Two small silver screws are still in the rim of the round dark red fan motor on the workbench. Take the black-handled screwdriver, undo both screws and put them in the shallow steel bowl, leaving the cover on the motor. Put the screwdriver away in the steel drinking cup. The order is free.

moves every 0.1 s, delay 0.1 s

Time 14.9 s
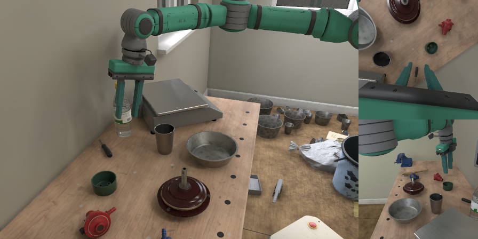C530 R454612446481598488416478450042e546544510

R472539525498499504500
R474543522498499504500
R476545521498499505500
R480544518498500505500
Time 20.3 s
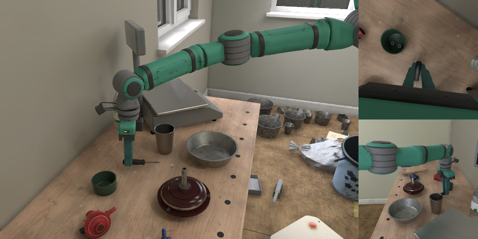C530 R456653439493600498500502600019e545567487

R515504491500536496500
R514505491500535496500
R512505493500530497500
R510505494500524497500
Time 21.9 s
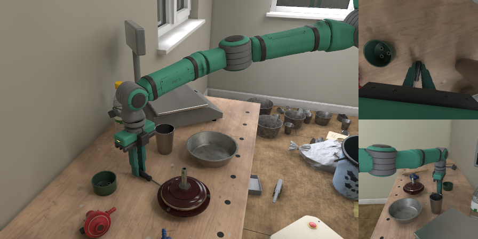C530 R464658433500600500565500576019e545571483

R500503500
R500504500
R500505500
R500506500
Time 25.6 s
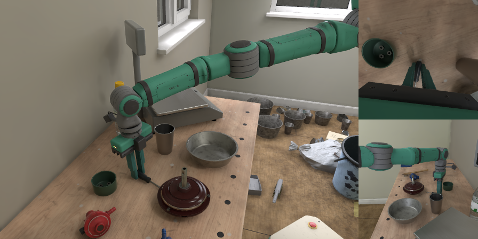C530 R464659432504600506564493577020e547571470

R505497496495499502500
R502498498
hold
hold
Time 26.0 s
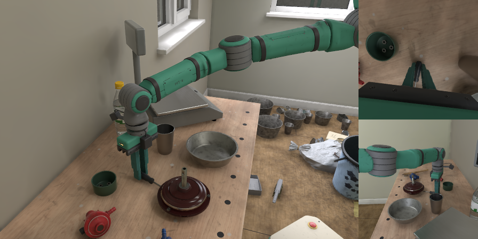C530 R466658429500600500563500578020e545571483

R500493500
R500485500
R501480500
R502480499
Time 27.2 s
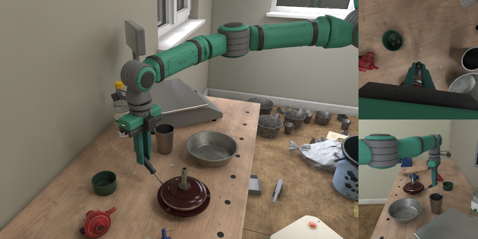C530 R470640426499600501563500578018e544561489

hold
R501499499499500498506
R501499498
hold
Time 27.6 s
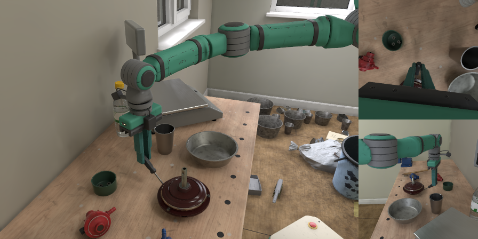C530 R470640427500600501563500578018e544561489

R502499498
R502499498
hold
R501498501499500499500
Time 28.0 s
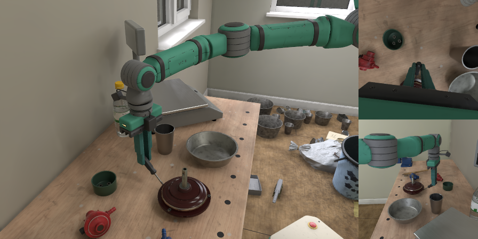C530 R470640425500600501563500578018e544561488

hold
R500499502499500499509
R501499500
R501498500
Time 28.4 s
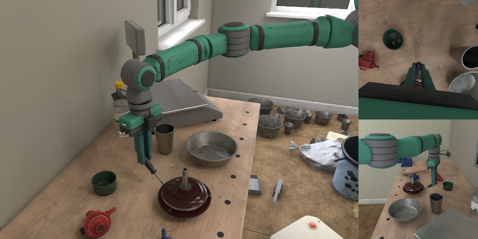C530 R470639426500600500563500578018e544561489

R503497498
R505495496
R507493494
R508492493
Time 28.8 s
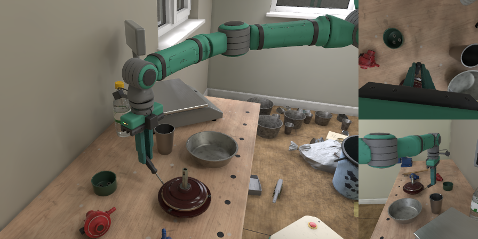C530 R472638425500600500563500578018e544560489

R513489489
R517486486
R520487484
R521490484
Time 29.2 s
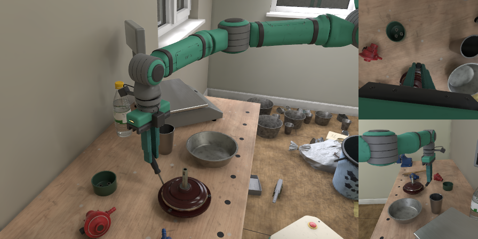C530 R476634421500600500563500578018e544558491

R521494485
R518498487
R511506492
R505513496
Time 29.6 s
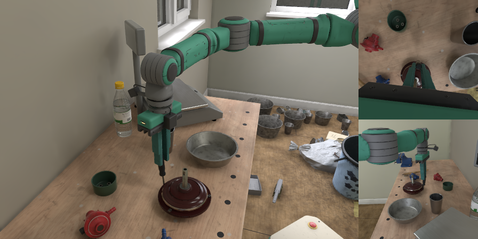C530 R485632414500600500563500578018e544557491

R501517499
R500518500
R500520500
R501522500
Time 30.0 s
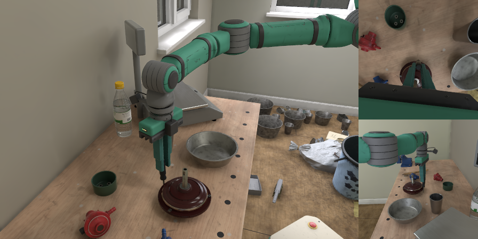C530 R486636413500600500563500578018e544559490

R501516500
R501511500500500500509
R500508500
hold
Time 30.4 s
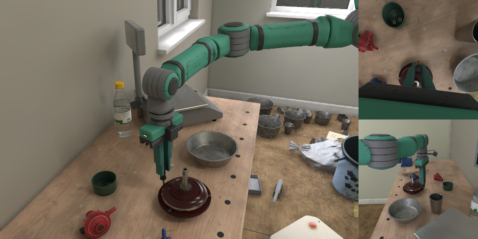C530 R486640413500600501563499578018e544561490

hold
R501504500
hold
hold
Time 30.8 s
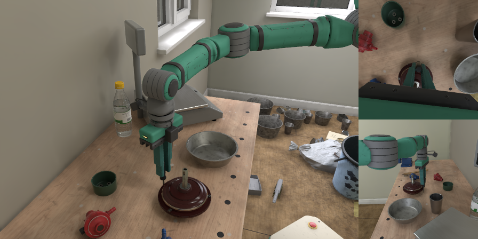C530 R486641413500600501563499578018e544562490

hold
R499495501499500500490
R497486502499499500500
R495472499500493500500
R495464493500484500500
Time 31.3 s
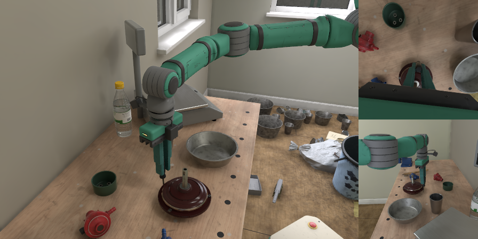C530 R485639414500600500562500578018e544560491

R495463481500472500500
R496470471500462500500
R500483460500458500500
R504494456500459500500
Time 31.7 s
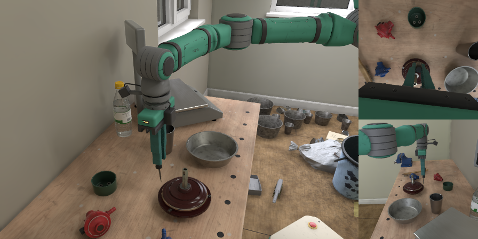C530 R483625406501600500529500596017e544552482

R512501458500462501500
R517503467500466501500
R516504479499475500500
R512503487499485500500
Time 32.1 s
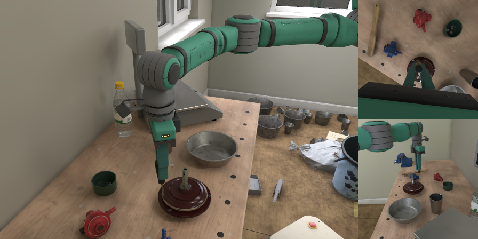C530 R487624389500600501473499596017e545552467

R506501494499493500500
hold
hold
R500499500500500500500
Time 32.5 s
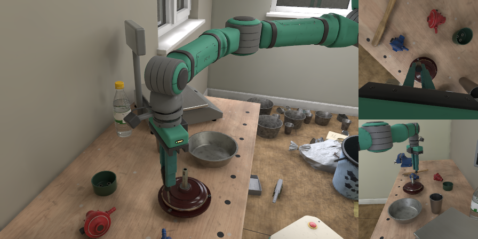C530 R490625386500600500459500591017e545552466

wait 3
R500508500
R500516499
R500517499
R500512499
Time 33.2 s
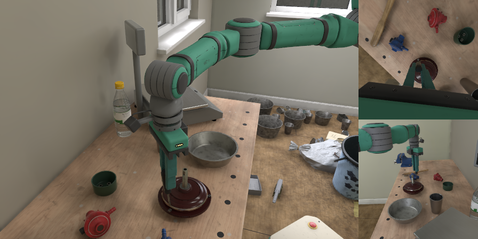C530 R490628385500600500459500591017e546554465

R500507500
R500503500
R500501501
hold
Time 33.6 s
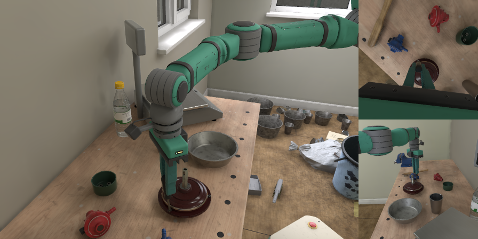C530 R490631385500600500459500591017e546556465

hold
R501502502
hold
R501502502
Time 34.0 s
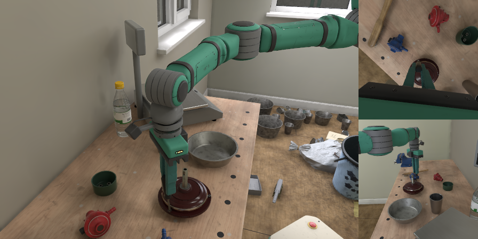C530 R490631385500600499459500591017e545556466

R501502502
hold
R501503501
R500502500501496500500
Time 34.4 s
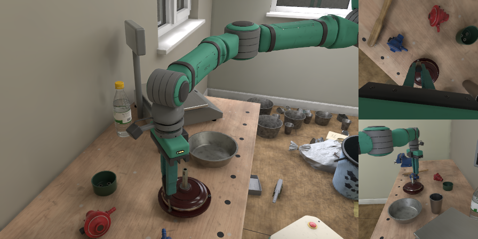C530 R491632386500600499459501591017e545556467

R500502499501477500500
R500502499501458500500
R500502500501454500500
R500502501501460501500
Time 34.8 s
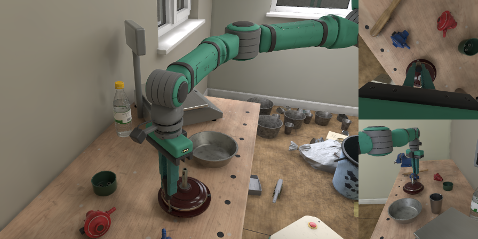C530 R491632386500600499434501575017e546556466

R500502500500475501500
R499502500500489501500
hold
hold
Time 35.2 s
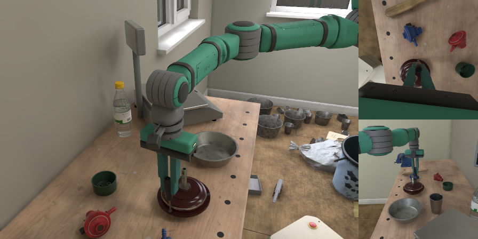C530 R491632385500600499411501545017e546556465

hold
R501502499
R501502500
R500502501499499499500
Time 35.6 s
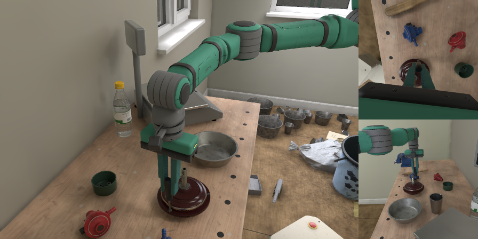C530 R491632385499600501410499544017e546555465

hold
hold
R500501500500478500500
R501501500500456500500e500504500
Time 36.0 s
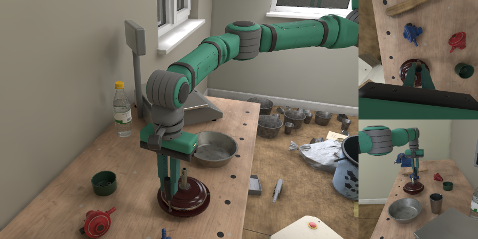C530 R491632385500600500410500544017e546556465

R501500500500446500500
R501500501500445500500
R502500500500445500500
R502500501501445501500
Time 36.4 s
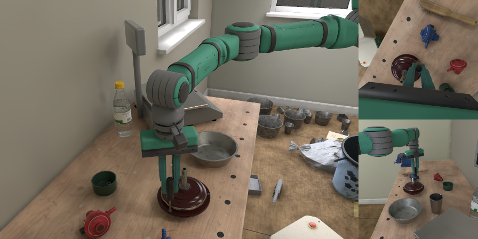C530 R491632385500600499403500474017e545556466

R501500501501445500500
R500500502501446499500
R500500502500446500500
R501500502500445501500
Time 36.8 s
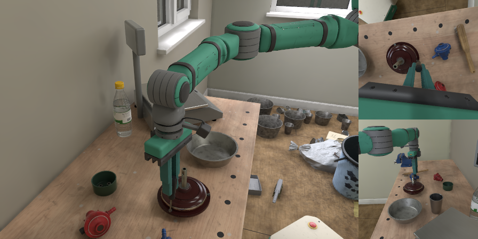C530 R492632386500600500452500412017e545556466

R500500502500445500500
R500500501501446500500
R500500501501446500500
R500500501500450500500
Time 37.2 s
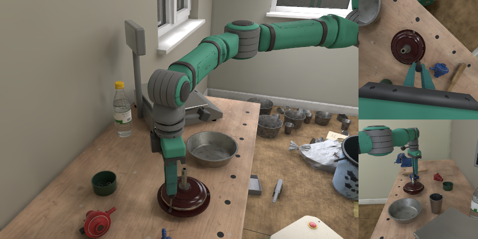C530 R492632386500600499530499404017e545555467

R500498501500472500500
R500495501500498500500
R500495500501525500500
R500498500501544500500
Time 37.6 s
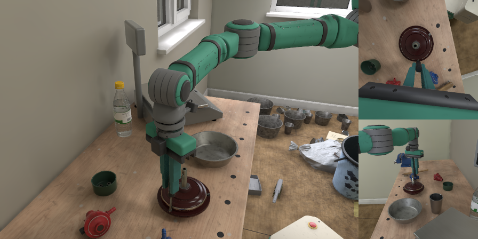C530 R492631386500600500566500425017e545555467

R501500499500552500500
R501500499500553500500
R501499498500554500500e500504499
R501499498500554500500
